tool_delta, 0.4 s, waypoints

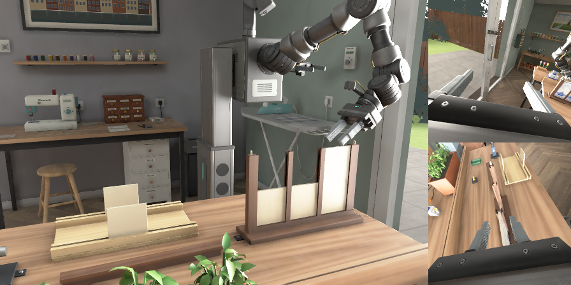R 347 206 963, -72 64 -28, -35 1 94, 44. L 525 22 1798, 71 12 -69, -70 4 -71, 110. Base. Camera 461, 0 22 98, 100 0 0

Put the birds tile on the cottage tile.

R632523600500500500500 L500500499 B500500500
